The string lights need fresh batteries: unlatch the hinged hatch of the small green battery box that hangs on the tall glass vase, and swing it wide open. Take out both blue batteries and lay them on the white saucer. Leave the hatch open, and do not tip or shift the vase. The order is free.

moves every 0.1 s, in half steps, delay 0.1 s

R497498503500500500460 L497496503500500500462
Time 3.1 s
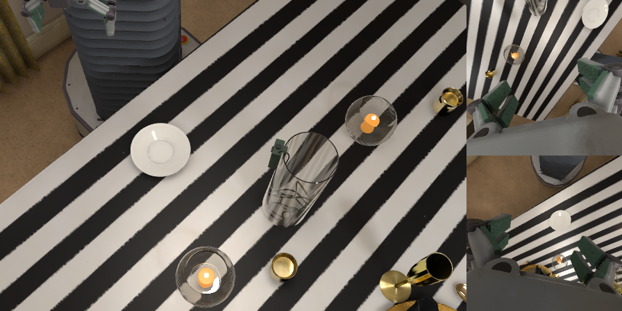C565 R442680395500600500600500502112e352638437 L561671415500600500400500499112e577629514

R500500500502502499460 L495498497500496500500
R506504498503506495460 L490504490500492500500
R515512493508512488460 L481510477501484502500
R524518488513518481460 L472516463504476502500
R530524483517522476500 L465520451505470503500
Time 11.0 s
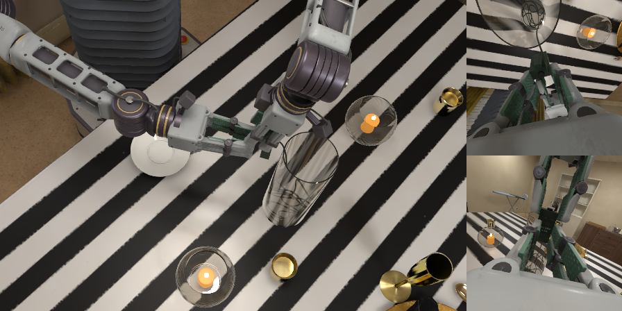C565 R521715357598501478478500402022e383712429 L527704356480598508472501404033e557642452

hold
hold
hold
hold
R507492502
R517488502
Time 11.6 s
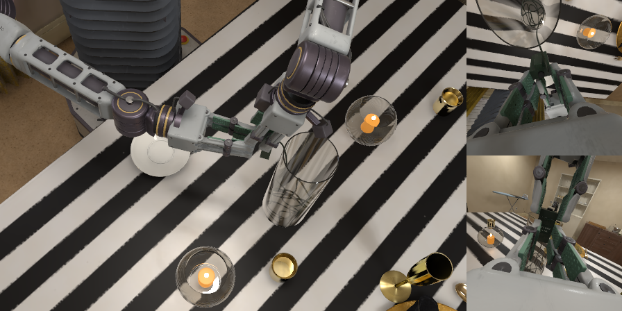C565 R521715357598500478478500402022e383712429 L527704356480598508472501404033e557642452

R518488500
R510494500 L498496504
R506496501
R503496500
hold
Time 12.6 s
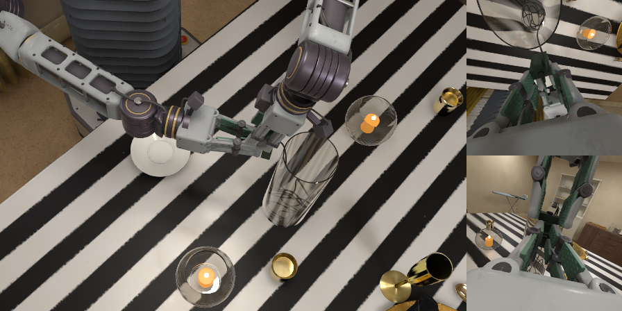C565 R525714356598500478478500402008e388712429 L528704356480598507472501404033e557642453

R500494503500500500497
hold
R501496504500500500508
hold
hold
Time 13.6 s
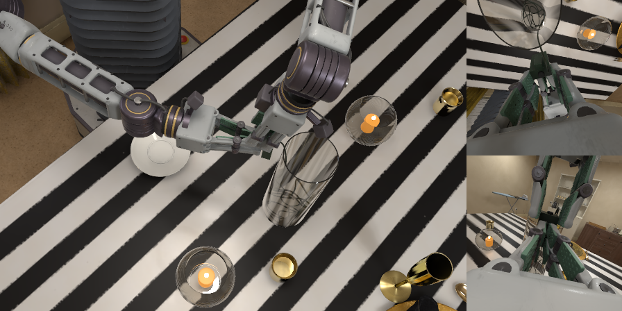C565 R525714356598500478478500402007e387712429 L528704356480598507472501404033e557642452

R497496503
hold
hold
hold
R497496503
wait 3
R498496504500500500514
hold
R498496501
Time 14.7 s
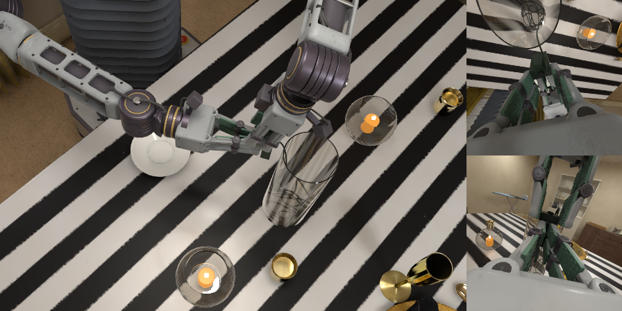C565 R525714357598500478478500402020e387712429 L527704356480598507472501404033e557642453

hold
hold
R500494503
R505494503500500500487
R508494504
hold
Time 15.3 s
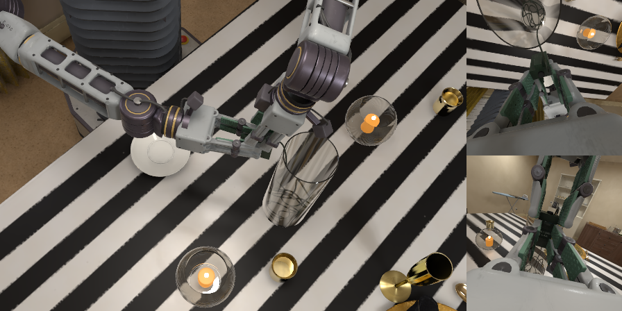C565 R525714356598500478478501402021e388712429 L528704356480598507472502404033e557642453

hold
hold
hold
hold
hold
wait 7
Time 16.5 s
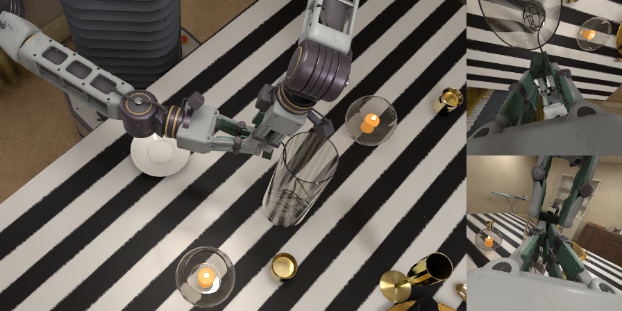C565 R525714356598500478478501402007e388712429 L528704356481598507472501404033e557642453

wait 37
R504494505500504503511
R502494506501508504500
hold
hold
hold
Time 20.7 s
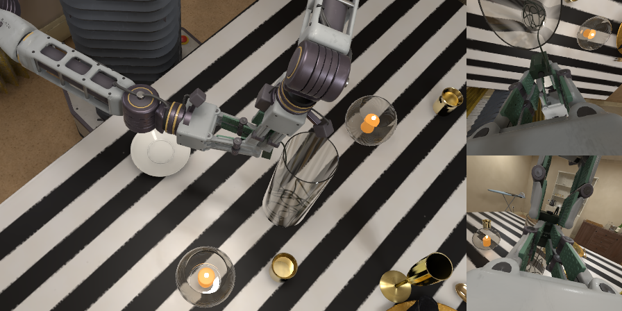C565 R525714356597502475475501403017e386710428 L528704356480598507472502404033e557642453

R494496505500500500503
R486496509
R488496507
hold
hold
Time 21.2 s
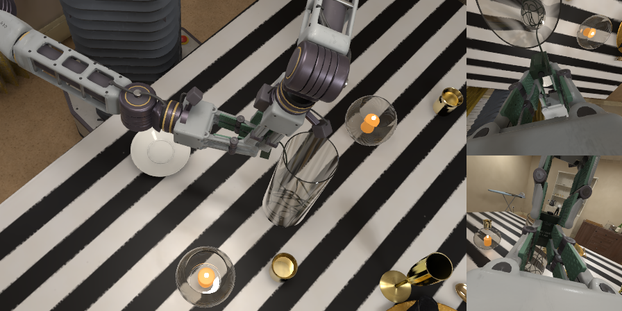C565 R524714357597502475475501403022e384710428 L527704356480598508472502404033e557642452

R500496503
R501496502
R504496502
R504496502
R504496502
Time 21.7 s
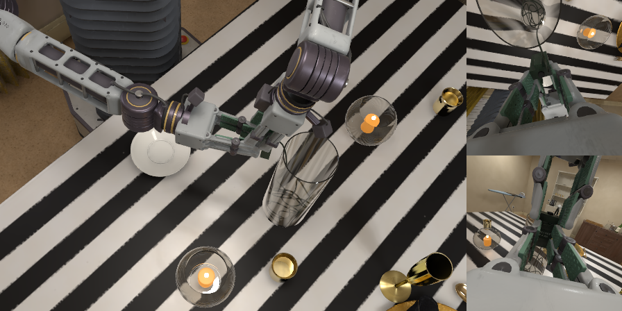C565 R525714357597502475475501403022e385710428 L527704356480598508472502404033e557642453

hold
R501496502
hold
R500496503
R500496503500500500488
hold
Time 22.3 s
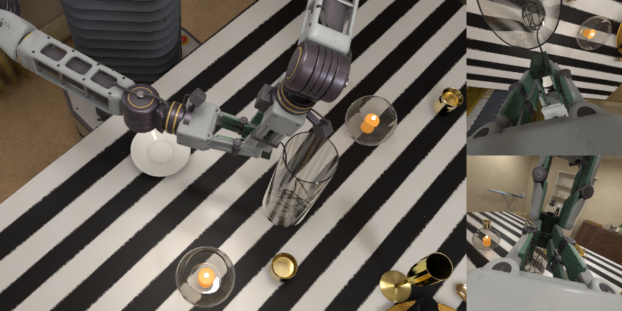C565 R525714356597501475475501403022e386711428 L528704356480598507472501404033e557642453

hold
hold
hold
hold
R493496504499500498497
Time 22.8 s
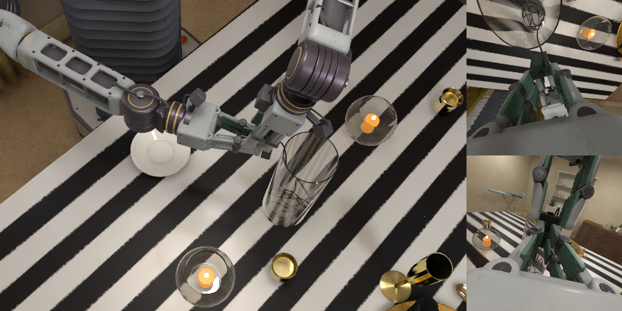C565 R525714356597501475475501403011e386711428 L528704356480598507472501404033e557642453

R484498505499500498507
R478500508499500498500
R474502509
R469506510
R468512511
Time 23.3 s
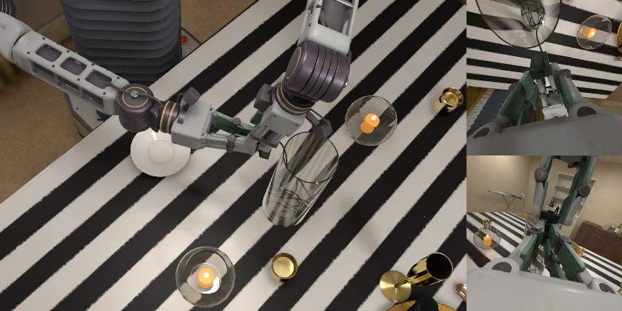C565 R522715357597500474474500403011e382713429 L527704356479598507472501404033e557642452

R468520511
R472522510502500499510
R482514507502500499508
hold
hold
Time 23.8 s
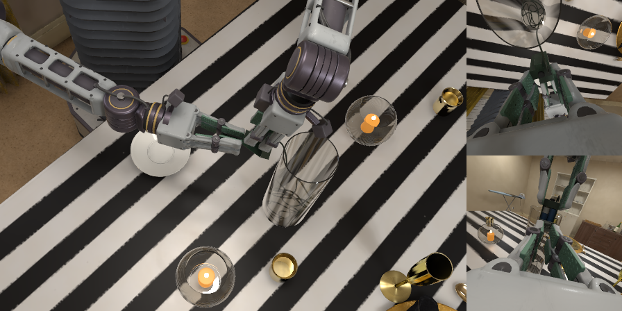C565 R515720359597500474474501403019e376718431 L527704356480598508472502404033e557642453

R498496504
R491498505
R485500507
R478504508
R475504510500500500494
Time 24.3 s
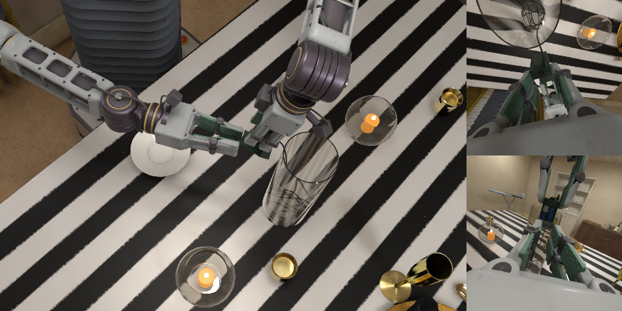C565 R514720360597500474474501403019e373718431 L527704356480598508472502404033e557642452

R475502507
R482496507
R491490505
R501486504
R514484501
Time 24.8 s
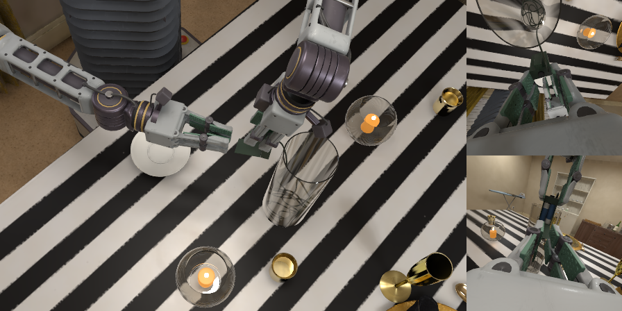C565 R509721361597500474474501403013e369718431 L527704356480598508472502404033e557642452

R526484500
R533484499
R534484501
R527486501
R518488500
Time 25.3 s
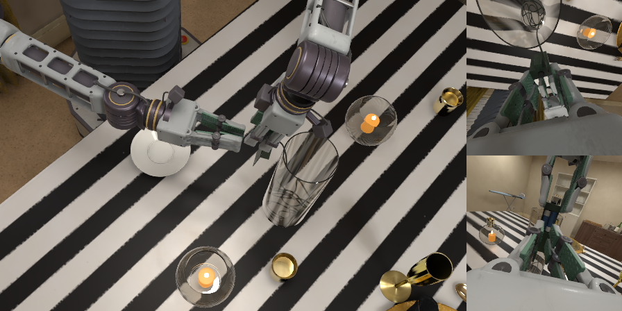C565 R516718360597500474474501403013e376716430 L527704356480598508472502404033e557642452

R508492501
hold
hold
hold
hold
R507492499498500501500
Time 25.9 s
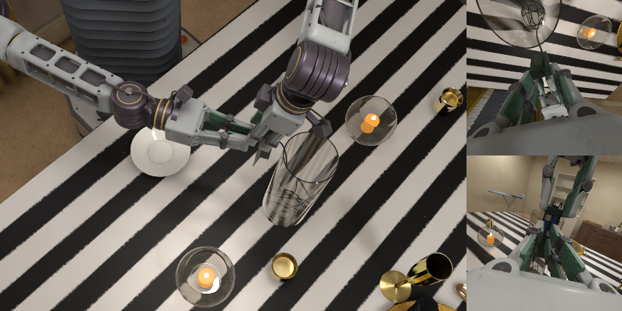C565 R519717360597500474474501403013e379715429 L527704356480598508472502404033e557642452

R516490497 L497496503499500498500
R522490498 L497496503498500494500
R519494498 L495496504497500490500
R513496497 L494496505496500485500
R507496499 L491496505495500481500
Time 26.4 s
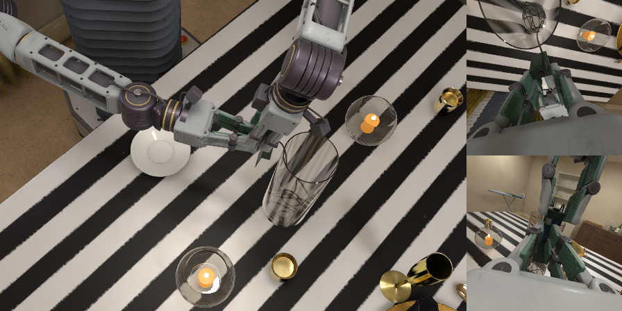C565 R524716359597501474474500403013e383714429 L527705356484599506472501404033e557641453

R504496502 L493496504494500479500
R500496503 L494498505495500481500e489496493
L494498505496500485500e494504492
L495498504497500490500e495508491
L497496503498500494500
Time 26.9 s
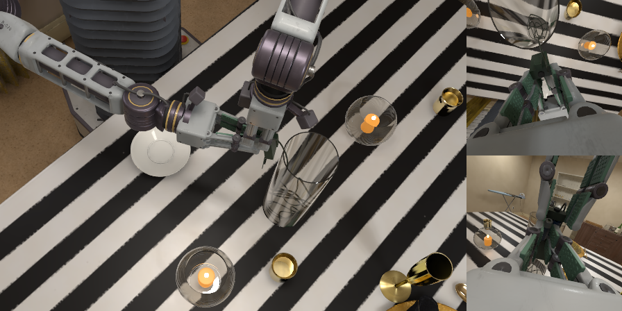C565 R525716359597501474474500403013e385714429 L526705357501600501472501404033e555638453

hold
hold
R497496503499500498496
hold
R497496503500500500496
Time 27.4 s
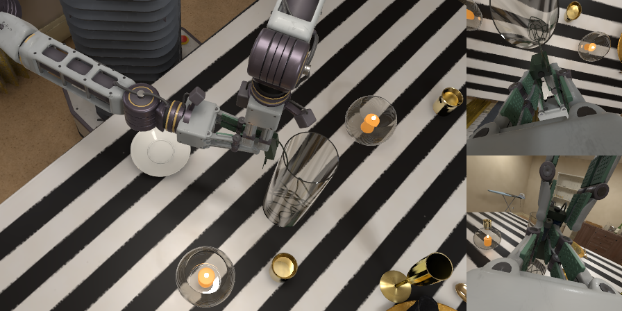C565 R525716358597500474474500403012e386714430 L526705357501600501472501404033e555638453

L498496504
hold
hold
hold
hold
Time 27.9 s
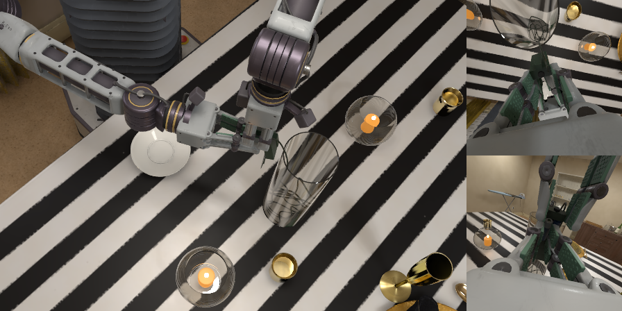C565 R525716358597500474474500403012e385714429 L526705357501600501472501404033e555638454

hold
hold
R495496504
R494498505
R488498504
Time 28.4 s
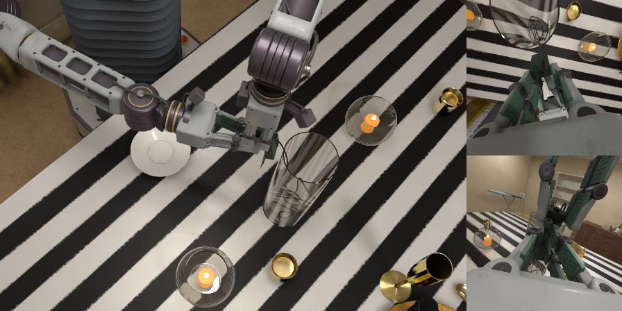C565 R525716359597500474474500403012e385714429 L526705357501600501472501404033e555638453

R484500505
R478500508
R473502512498500501500
R469504513498498507500
R466508515497496513500
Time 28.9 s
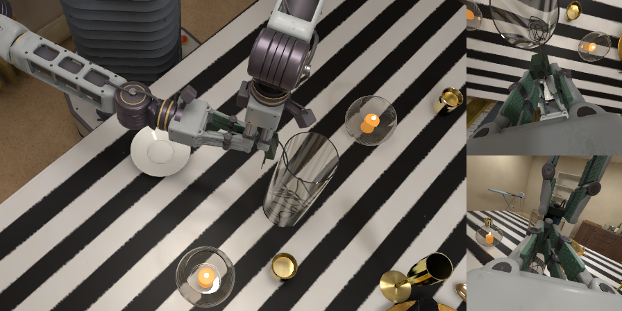C565 R519718360597502474474499403012e378714429 L526705357501600501472501404033e555638453

R463514518496492524500
R461520519494488533500
R458522519492486538500
R458524521493486539500
R457522520493486539500
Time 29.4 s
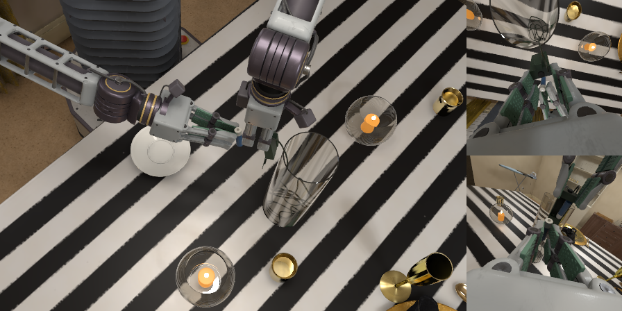C565 R510724365595527483485488402012e368692423 L526705357501600501472501404033e555638454

R458522519493486539500e499402493
R458522519493486539500
R461522522493488539500
R458522521493488539500
R460524520493488539500
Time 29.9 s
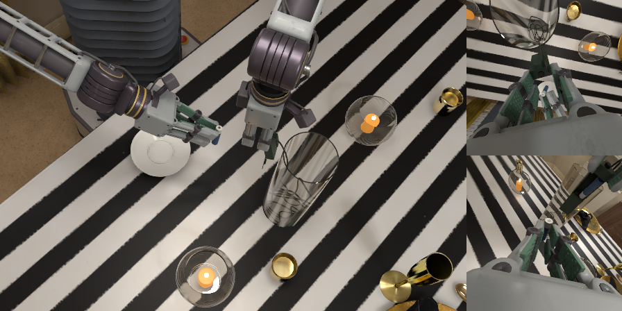C565 R500731370582556490502479402012e369668423 L526705357501600501472501404033e555638453

R464528519494486536500
R468530518494486536500
R468534518492488538500
R470534520493488539500
R470536520493488539500
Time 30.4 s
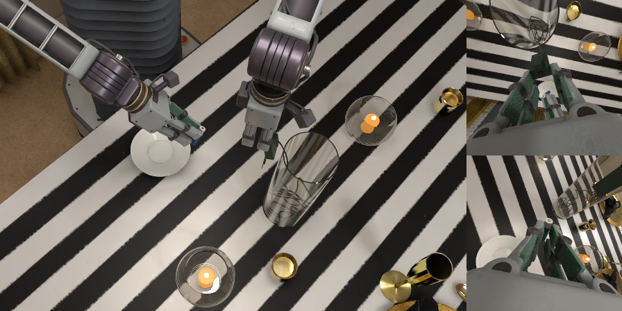C565 R491740374560580494521477405012e377656426 L526705357501600501472501404033e555638453

R468534518492488538500
R468536518492486538500
R468536518492486538500
R468536518493488539500e561488512
R468534518492488538500e556498508
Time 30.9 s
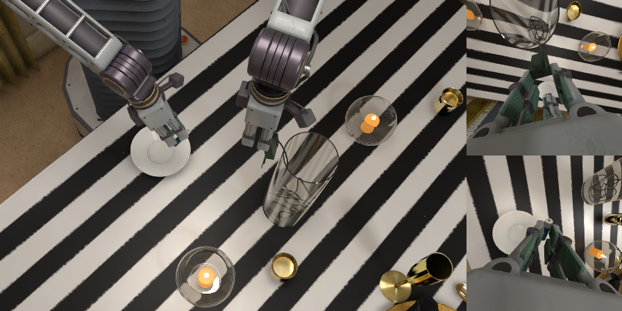C565 R484750378534594493538480410012e386650428 L526705357501600501472501404033e555638453

R470534520494488536500e544514503
R470536520494488536500e536530497
R471536518494488536500e535536495
R471534518494488536500e536536497
R470534517492488538500e533542496
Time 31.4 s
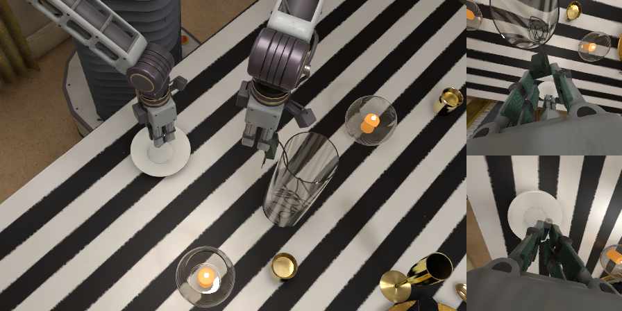C565 R476761382499599489554491416012e398653429 L526705357501600501472501404033e555638453

R471536518494488536500e529552494
R477538516494490528500e523552494
R483538511495492519500e518552493
R489530506496496511500e509546492
R494522505e504540492
